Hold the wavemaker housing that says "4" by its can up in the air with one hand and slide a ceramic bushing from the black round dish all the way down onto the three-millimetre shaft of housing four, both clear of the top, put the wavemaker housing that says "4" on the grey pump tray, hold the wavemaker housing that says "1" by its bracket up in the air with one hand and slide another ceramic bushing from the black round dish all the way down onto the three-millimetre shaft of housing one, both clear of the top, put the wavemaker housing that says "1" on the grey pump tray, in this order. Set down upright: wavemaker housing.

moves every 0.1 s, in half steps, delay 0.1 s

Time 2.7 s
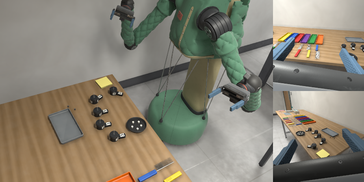C542 R492683603486507401405471512110e512787720 L605693455418507443445520581110e703782553

R501498503 L501496503
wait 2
Re513496506 L503498502e498494511
Re521492512 Le496488519
R502498504e526490515 L502498504e497486522
R502502504e528490516 Le497486522
Re528486516 Le496482524
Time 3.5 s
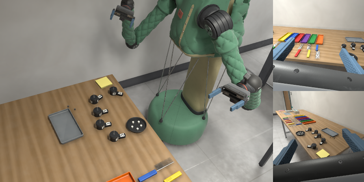C542 R492683603486507401405471512110e515785723 L606693455418507443445520581110e702780556

Re532482520 Le495478528
Re535478524 Le496474531
Re536476525 Le496472531
Re536474522 Le496472531
Re534474521 Le496470531
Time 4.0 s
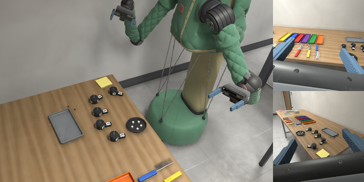C542 R492684603486507401405471512110e524780729 L606693455418507443445520581110e702773565

Re533472523 Le494470530
Re533470523 Le495470528
Re533470523 Le495468528
Re531468521 Le494468527
Re530468520 Le495468525
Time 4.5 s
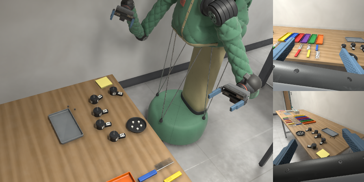C542 R492684603486507401405471512110e533772735 L606693455418507443445520581110e701765573

R501496503e525470517 Le495472521
Re520476514 Le496476517
Re515480510 L501496503e497480512
Re512484508 L501494503e496484509
Le497490505
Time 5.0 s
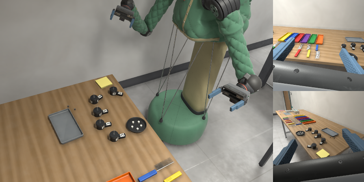C542 R492683603486507401405471512110e540765740 L606693455418507443445520581110e700758580

hold
hold
hold
hold
R501506488503496499460 L488504507502500497460
R499518473508492498460 L470516511505502493460
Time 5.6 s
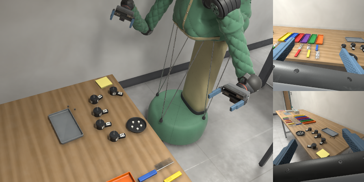C542 R492684603486507401405471512110e541763741 L605693455418507443445520581110e699756581

R494534452514488497460 L449528518510504490460
R492550434518482498471 L430540525513506485460
R493558425521478498500 L419548527515506481460
R494560421522478496500 L415552529518506481460
R493562418525476495500 L414550530518506481475
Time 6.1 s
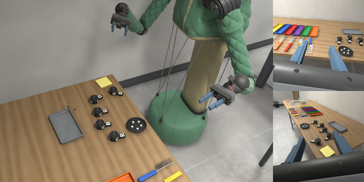C542 R490695588499521402404472495066e529759734 L590703459418522447450518585041e696758576

R494562421525476495500 L416550530516506480500
R493560422524476497500 L416550530519506479500
R491560421524476497500e446470424 L415550532519506479500
R491560421525478495500e450470417 L415550532516506480500
R493560422525478495500e453468417 L418550531516506480500
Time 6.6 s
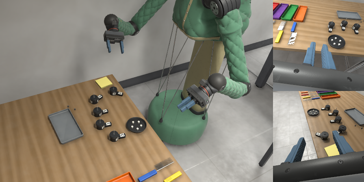C542 R488713564522542412407480467066e512752716 L565719467422546457457511590016e685760564

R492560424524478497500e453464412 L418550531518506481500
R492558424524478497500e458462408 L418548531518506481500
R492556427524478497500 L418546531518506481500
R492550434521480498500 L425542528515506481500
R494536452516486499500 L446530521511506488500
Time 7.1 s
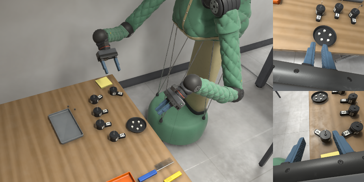C542 R485731542541559431416494445066e500742692 L541734474431566470464503593016e670761551

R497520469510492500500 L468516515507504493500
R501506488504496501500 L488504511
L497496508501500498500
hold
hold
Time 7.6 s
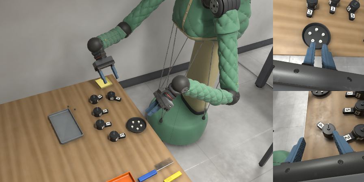C542 R485737534547564440421500438066e497737682 L533739477435572476466500594016e663761546

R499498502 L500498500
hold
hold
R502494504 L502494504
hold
